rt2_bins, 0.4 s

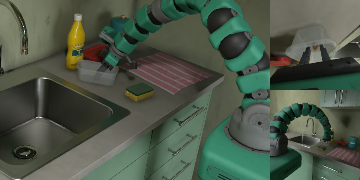R 716 -116 27, 46 21 -86, -44 90 -1, 32. Camera -250 1167 797, 47 -76 -45, -81 -57 13

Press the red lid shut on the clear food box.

0 117 121 170 129 129 126 180
